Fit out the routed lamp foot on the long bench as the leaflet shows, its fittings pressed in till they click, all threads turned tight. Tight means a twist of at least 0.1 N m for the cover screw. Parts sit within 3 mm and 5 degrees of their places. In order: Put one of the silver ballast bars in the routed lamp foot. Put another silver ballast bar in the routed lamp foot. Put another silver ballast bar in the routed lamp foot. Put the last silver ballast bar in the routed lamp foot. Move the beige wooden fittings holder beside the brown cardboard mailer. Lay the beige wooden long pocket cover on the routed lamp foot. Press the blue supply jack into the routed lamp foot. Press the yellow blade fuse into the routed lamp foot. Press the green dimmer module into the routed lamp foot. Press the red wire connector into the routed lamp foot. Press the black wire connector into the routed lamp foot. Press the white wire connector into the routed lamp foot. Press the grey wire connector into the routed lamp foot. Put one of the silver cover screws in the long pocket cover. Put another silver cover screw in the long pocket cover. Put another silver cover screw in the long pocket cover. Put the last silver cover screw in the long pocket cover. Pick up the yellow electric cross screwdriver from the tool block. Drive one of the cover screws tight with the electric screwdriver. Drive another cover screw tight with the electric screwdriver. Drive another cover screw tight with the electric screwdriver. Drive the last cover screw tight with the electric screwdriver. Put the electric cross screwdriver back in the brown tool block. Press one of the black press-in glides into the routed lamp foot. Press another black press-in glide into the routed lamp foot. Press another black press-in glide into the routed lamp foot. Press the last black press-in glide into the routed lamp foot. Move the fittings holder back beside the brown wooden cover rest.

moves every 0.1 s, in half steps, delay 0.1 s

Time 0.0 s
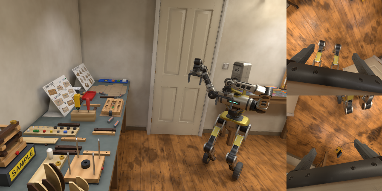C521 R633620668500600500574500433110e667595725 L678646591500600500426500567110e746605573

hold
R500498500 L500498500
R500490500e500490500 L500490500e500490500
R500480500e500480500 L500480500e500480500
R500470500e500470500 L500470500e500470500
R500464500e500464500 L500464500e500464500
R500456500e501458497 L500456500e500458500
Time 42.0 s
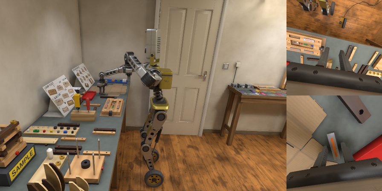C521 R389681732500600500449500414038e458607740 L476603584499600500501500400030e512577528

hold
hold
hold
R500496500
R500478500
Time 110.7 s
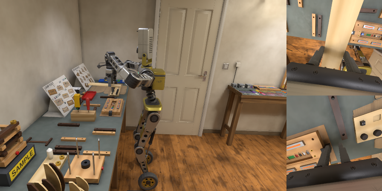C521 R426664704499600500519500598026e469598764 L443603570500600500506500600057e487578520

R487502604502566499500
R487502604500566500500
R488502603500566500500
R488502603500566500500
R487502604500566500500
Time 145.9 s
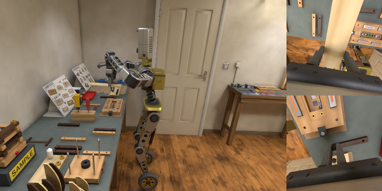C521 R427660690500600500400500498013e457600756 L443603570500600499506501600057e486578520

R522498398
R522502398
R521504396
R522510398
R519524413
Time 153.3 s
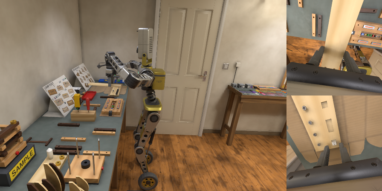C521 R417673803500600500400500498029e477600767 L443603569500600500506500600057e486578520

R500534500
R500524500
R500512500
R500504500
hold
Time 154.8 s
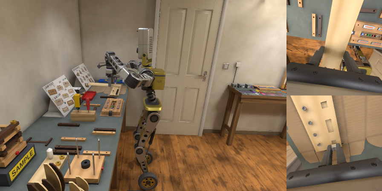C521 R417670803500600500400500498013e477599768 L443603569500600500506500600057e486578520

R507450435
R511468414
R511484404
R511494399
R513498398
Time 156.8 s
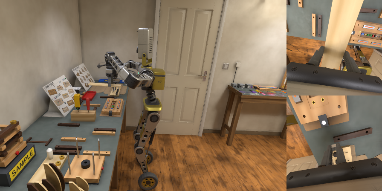C521 R429659702500600500400500498013e469598764 L443603570500600499506501600057e486578520

R511500399e423506444
R511500399
R512500401
R512506401
R511512404
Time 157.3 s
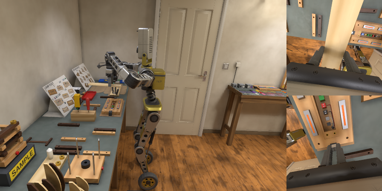C521 R433660672500600501400500498013e445602743 L443603570500600499506501600057e486578520

R510524417
R508538436
R504554465
R500562488
R500554500
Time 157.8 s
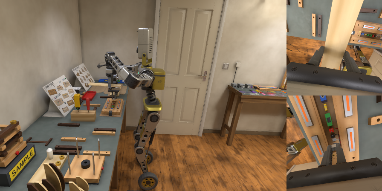C521 R435670658500600501400500498013e439608730 L443603569500600500506500600057e486578520

R501538502
R500520500
hold
hold
hold
R501508502
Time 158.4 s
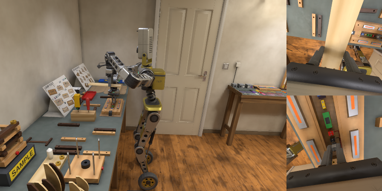C521 R435677658500600500400500498013e439612729 L443603570500600500506500600057e486578520

R501516502
R500518500
R500516500
R500516500
R500516500e499500498
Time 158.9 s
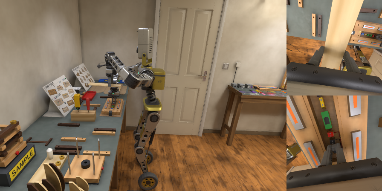C521 R435680658500600500400500498013e440614729 L443603569500600500506500600057e486578520

R500522500
R500526500
R501526502
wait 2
R501514502
R501502502499502498510
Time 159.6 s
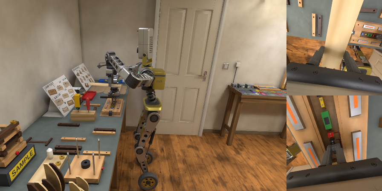C521 R435680658500600500400500498013e440613729 L443603570500600500506500600057e486578520

R501500502500502500508
hold
hold
R499494498
R499476498
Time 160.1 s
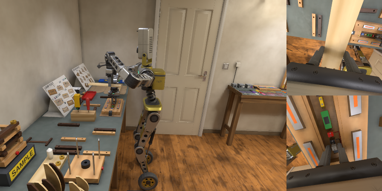C521 R435680658500600500400500499021e440613729 L443603569500600500506500600057e486578520

R500452500
R498428501
R499418506500500500503
R493428535
R488448568
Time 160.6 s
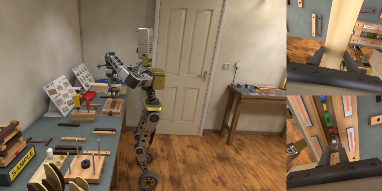C521 R435664659499600500400499499024e440605733 L443603569500600500506500600057e486578520

R485472591
R483490599499498498505
R483498602
R483502602
R483506602
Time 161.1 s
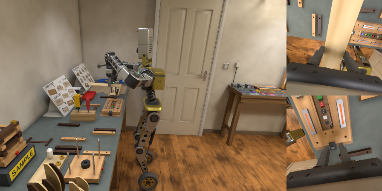C521 R430659685500600499400500498029e456600755 L443603569500600500506500600057e486578520

R483506602
R482504600
R482504600
R483504602
R483504602
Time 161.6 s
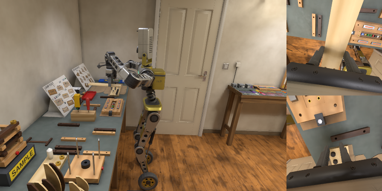C521 R425660712500600499400500498029e475598767 L443603569500600500506500600057e486578520

R483506602
R482508600
R482510600
R482516598
R486528584
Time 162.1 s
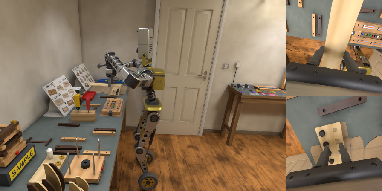C521 R421662737500600499400500498029e484596770 L443603569500600500506500600057e486578520

R490540565
R494538536
R497530511
R500516500
hold
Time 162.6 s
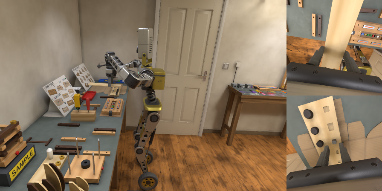C521 R418671751500600499400500498029e485597770 L443603569500600500506500600057e486578520

R500500500
hold
R500502500
R499514498501498502500
R499528498
R499536498
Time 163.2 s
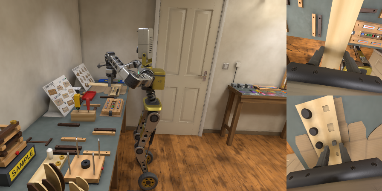C521 R418674751500600500400500497029e485598770 L443603569500600500506500600057e486578520

R500536500
R500524500
R500512500
hold
hold
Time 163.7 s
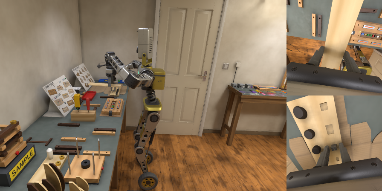C521 R418679751500600500400500497029e483599770 L443603570500600500506500600057e486578520

R500500500500500500478
hold
hold
hold
R500496500
R500476500
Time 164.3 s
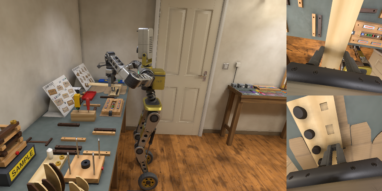C521 R418679751500600500400500497013e483599770 L443603569500600500506500600057e486578520

R500454500
R500442500
R501438494
R506442468
R512452439
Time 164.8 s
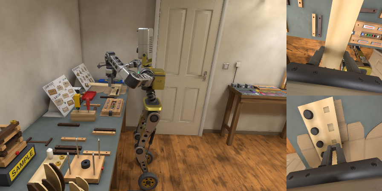C521 R419666750499600500400499498013e486596771 L443603570500600499506501600057e486578520

R514468416
R516482408e474498495
R517492405e466498490
R518498402
R519500401
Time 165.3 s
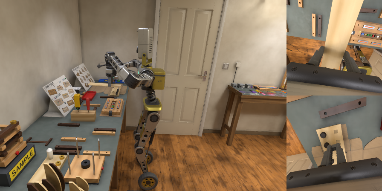C521 R422660729499600500400499497013e482596769 L443603570500600499506501600057e486578520

R518500402
R517500405499502498500
R517498405e438508468
R518498402e435506463
R518498402e431508453
